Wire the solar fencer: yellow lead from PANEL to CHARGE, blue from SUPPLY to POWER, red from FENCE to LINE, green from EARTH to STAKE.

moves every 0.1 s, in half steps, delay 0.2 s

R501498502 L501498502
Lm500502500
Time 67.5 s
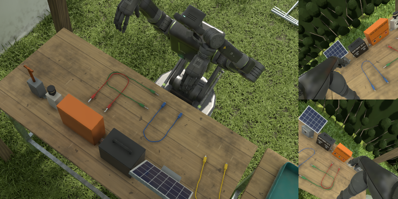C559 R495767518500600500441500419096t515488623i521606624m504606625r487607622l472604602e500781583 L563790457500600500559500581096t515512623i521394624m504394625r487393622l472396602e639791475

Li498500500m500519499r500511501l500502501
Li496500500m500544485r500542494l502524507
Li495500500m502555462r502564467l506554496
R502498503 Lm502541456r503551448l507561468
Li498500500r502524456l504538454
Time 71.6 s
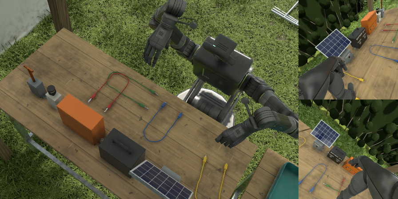C559 R528767471500600500443500418096t515488623i521606624m504606625r487607622l472604602e532781536 L605820397494599515591500541023t517481607i517429608m506457575r490460566l479460559e690817416

L520584460514544503500
L520584460513544502500t500499500
L518584461512546500500i500503499m500500499e472536485
L517584463512544500500t501490497i502511496m500500497r500500498l500500498e464530484
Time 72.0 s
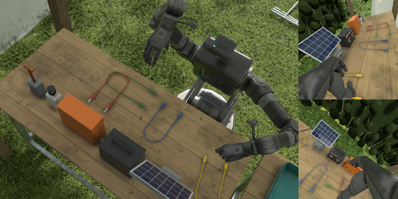C559 R528767471500600500443500418096t515488623i521606624m504606625r487607622l472604602e532781537 L609838389497597525599500511018t516477606i517431608m506457575r490460566l479460559e691829412

L522584467512540500500t500499500i500501500m501500500r500500499l500501500
L524582471509534499500t500500501i499497501m500500501
L527570479506528499500i499494502r500500501
L524558485505522497500l500500501
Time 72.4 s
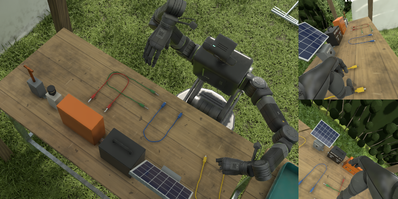C559 R528767471500600500443500418096t515488623i521606624m504606625r487607622l472604602e532781537 L614856381506594533598500482011t517472605i518436606m506457573r490460565l479461559e685837409

L521542492503514498500
L514526496502508499500
L507512500
hold
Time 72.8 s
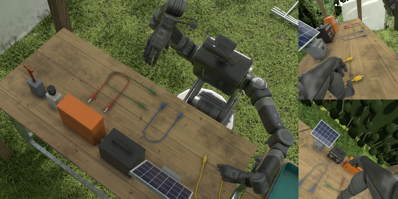C559 R528767471500600500443500418096t515488623i521606624m504606625r487607622l472604602e532781537 L619867378512593536595500468015t517474607i517432607m506457574r490460566l479461560e682843408

hold
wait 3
L499494506
hold
L500494504
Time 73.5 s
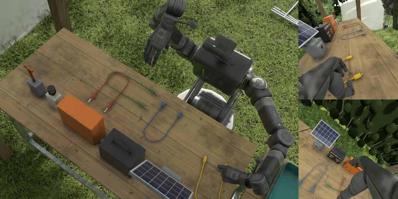C559 R528767471500600500443500418096t515488623i521606624m504606625r487607622l472604602e532781537 L619868378512593536595500468015t517474607i517432607m506457574r490460566l479461560e682843408

hold
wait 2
L499504506
L499514510
L501528516
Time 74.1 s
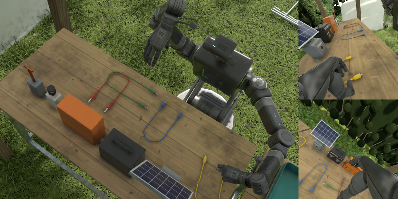C559 R528767471500600500443500418096t515488623i521606624m504606625r487607622l472604602e532781537 L619868378512593536595500468015t517474607i517432607m506457574r490460566l479461560e682843408

L501540521e525514506
L502546522
L504544521
R499500503 L503534517
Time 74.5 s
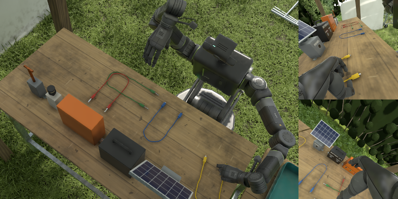C559 R528767471500600500443500418096t515488623i521606624m504606625r487607622l472604602e532781537 L619873381512593535595500468015t517474607i517432607m506457574r490460566l479461560e685846408

L502522511
L501510506
hold
hold
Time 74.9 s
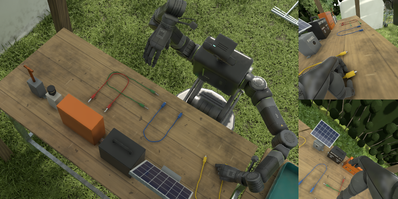C559 R528767471500600500443500418096t515488623i521606624m504606625r487607622l472604602e532781537 L620881383512593535595500468015t517474606i517432607m506457574r490460566l479461560e689849409

Lt501501501
hold
hold
hold
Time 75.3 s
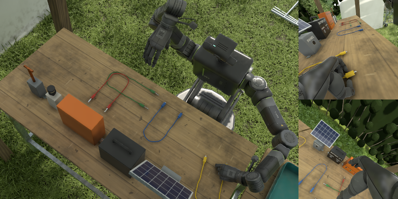C559 R528767471500600500443500418096t515488623i521606624m504606625r487607622l472604602e532781537 L620881383512593535595500468015t517474606i517432607m506457574r490460566l479461560e689849409

L500496504t500496501i500505501
L500492504500498500500
L500492504t500496500
Lt500497500i501506500
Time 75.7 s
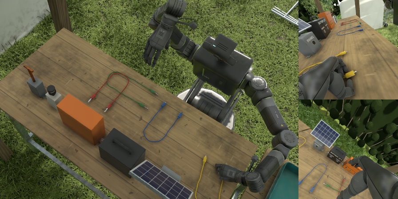C559 R528767471500600500443500418096t515488623i521606624m504606625r487607622l472604602e532781537 L620881384512593535595500468012t517472606i517434608m506457574r490460566l479461560e689849409

L499494503i501506500
Lt500498500i501506499
Lt500498500i500506499
Lt500501499i500502499
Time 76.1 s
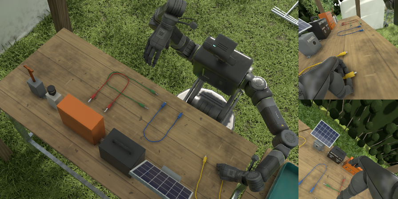C559 R528767471500600500443500418096t515488623i521606624m504606625r487607622l472604602e532781537 L620880384512593535595500469005t517469607i518440609m506457574r490460566l479461560e690848410

Lt501492495i502509494m500500498r500500498l500500499
L499496503t503482489i504517488m500500497r500500497l501500497
L499484503t503476486i505521484m500500497
L499468503m500500497r500500497l501499497
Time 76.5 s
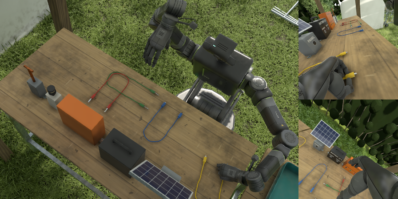C559 R528767471500600500443500418096t515488623i521606624m504606625r487607622l472604602e532781537 L620880384512593536595500469003t517468606i519443607m506457573r490460565l478461559e690848410

L495448503500494500500t502477486i505523484m500500497r500500497l501499497
L488434503499484498500m500500497r500500497
L476436503500466496500m500500497r500500497l500500498
L464450503500450496500e519476507
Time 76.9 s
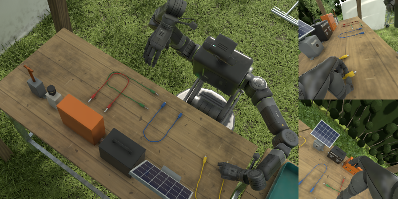C559 R528767471500600500443500418096t515488623i521606624m504606625r487607622l472604602e532781537 L619873384511593536596500471001t518466606i519443608m506457569r490460561l479460555e689847409

L458468505500440496500t503477484i506523481m500500497r500499497l500500498
L457480503499438498500
L457488503499438498500m500500497l500499498
L457492503501438497500
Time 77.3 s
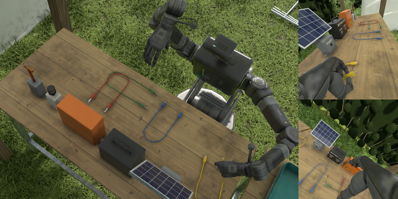C559 R528767471500600500443500418096t515488623i521606624m504606625r487607622l472604602e532781537 L611864384501593538600497506001t518466606i518443608m506457566r490460558l479460553e693842411

L457492506502438496500m500499498r499499499
L457492506502438496500e505480504
L457492506501438497500m500498499r500499499l500499499e497474502
L457492506501438497500
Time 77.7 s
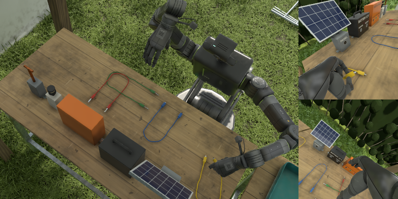C559 R528767471500600500443500418096t515488623i521606624m504606625r487607622l472604602e532781537 L602863384487593535588494548001t518466606i518443608m506456563r490459557l478459552e696841412

L457490506503438498500
L457492506503436498500r500498499
L455494507503436498500
L457496506503438498500
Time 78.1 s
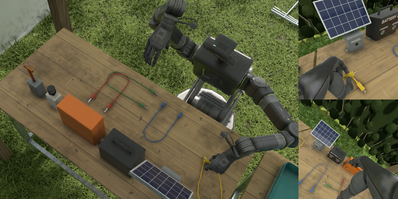C559 R528767471500600500443500418096t515488623i521606624m504606625r487607622l472604602e532781537 L593862384475592528560492580002t518465606i518443608m506455562r490458556l478458551e695836412

L458496507502438499500e444466492
L456500508502438499500
L457502510503436501500
L457504510504436500500
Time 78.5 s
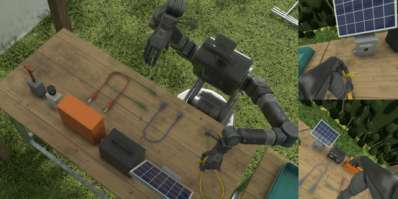C559 R528767471500600500443500418096t515488623i521606624m504606625r487607622l472604602e532781537 L584862385466592517520490597002t518465606i518443609m506455562r490457556l478458551e685830410

L458506512504438500500
L458510512503438501500e407478506
L458514512504438502500e408482510
L459514514504438502500
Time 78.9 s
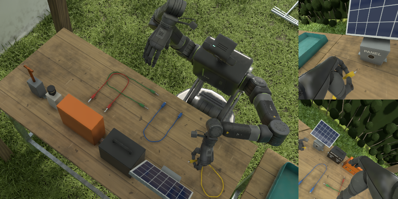C559 R528767471500600500443500418096t515488623i521606624m504606625r487607622l472604602e532781536 L575863386461592503477487596002t518465606i518443609m506455562r490457556l478458551e669825410

L458518512504438502500
L459516509501440502500
L460512499501446502500
L460508489501456502500
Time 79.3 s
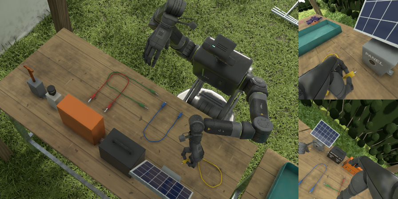C559 R528767471500600500443500418096t515488623i521606624m504606625r487607622l472604602e532781536 L565867388462592487435484574002t518465606i518443609m506455562r490457556l478458551e645823413

L469504479501470502500
L477502479500484500500
L489498483
L495498491
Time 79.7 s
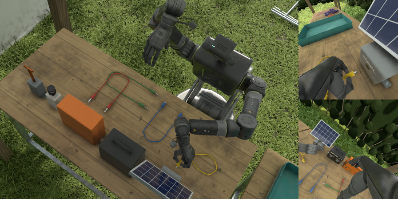C559 R528767471500600500443500418096t515488623i521606624m504606625r487607622l472604602e532781536 L558869384466591479420483557002t518465606i518443609m506455562r490457556l478458551e633825417

L498496497499500503500
L499498498
L501498497
hold
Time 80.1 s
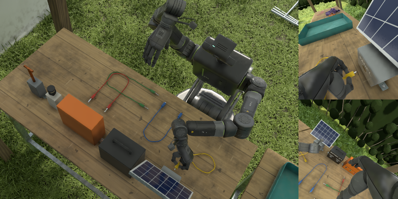C559 R528767471500600500443500418096t515488623i521606624m504606625r487607622l472604602e532781536 L557869383465591478419483556002t518465606i518443609m506455562r490457556l478458551e630826418

hold
Lt502478485i506524481
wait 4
L504498500
hold
L504498500
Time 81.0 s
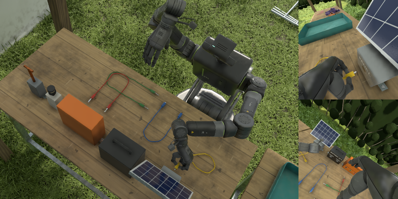C559 R528767471500600500443500418096t515488623i521606624m504606625r487607622l472604602e532781536 L557869382465591478419483556002t518466606i518443609m506455562r490457556l478458551e630826418

hold
hold
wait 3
L497496495504502495500
L491494489507504493500
